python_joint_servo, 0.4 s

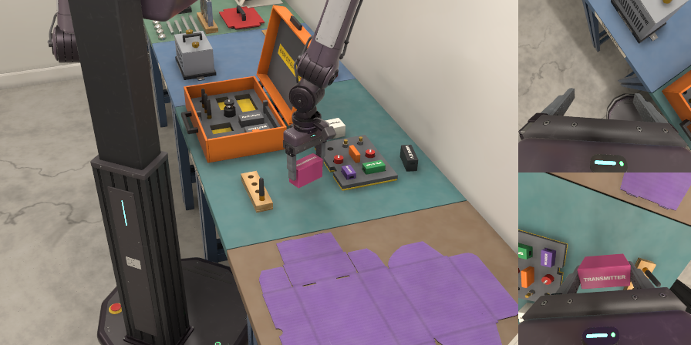R joints 23 95 -118 115 5 -20 23, 41 -421 895, 0 0 -100, -89 46 0, 80. L joints -22 -9 38 118 -62 -68 26, 337 336 970, 34 0 -94, 0 -100 0, 110. Torso joints 943. Base. Camera -1229 -908 1817, 74 36 -57, 42 -91 -3
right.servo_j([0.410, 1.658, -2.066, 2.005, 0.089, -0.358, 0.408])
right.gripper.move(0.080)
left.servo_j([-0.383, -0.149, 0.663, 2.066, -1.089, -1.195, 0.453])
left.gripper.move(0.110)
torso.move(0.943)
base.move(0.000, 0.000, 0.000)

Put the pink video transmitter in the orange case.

right.servo_j([0.487, 1.668, -1.907, 2.234, -0.183, -0.572, 0.317])
right.gripper.move(0.070)
left.servo_j([-0.384, -0.150, 0.661, 2.067, -1.087, -1.196, 0.453])
